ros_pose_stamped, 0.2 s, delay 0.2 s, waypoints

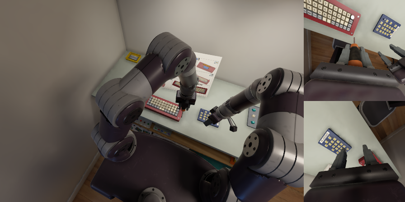R 409 -160 999, 0 14 -99, -85 53 8, 50. L 398 7 1065, 0 -10 -99, 21 -97 10, 30. Base. Head 24 60. Camera 3 26 1751, 45 20 -87, 41 -91 0
right_pose: {position: {x: 0.4092, y: -0.1600, z: 0.9985}, orientation: {x: -0.482, y: 0.873, z: 0.062, w: 0.031}}
right_gripper: {position: 0.0505}
left_pose: {position: {x: 0.3979, y: 0.0074, z: 1.0645}, orientation: {x: 0.993, y: 0.104, z: -0.008, w: 0.051}}
left_gripper: {position: 0.0299}
base: {forward: 0.0000, left: 0.0000, turn_left: 0.000}
head: {pan: 0.420, tilt: 1.050}

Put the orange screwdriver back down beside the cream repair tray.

right_pose: {position: {x: 0.3978, y: -0.1308, z: 1.0267}, orientation: {x: -0.538, y: 0.829, z: 0.127, w: 0.081}}
left_pose: {position: {x: 0.3894, y: 0.0075, z: 1.0691}, orientation: {x: 0.893, y: 0.431, z: -0.061, w: 0.117}}
left_gripper: {position: 0.0000}
base: {forward: 0.0003, left: -0.0001, turn_left: 0.001}
head: {pan: 0.415, tilt: 1.051}
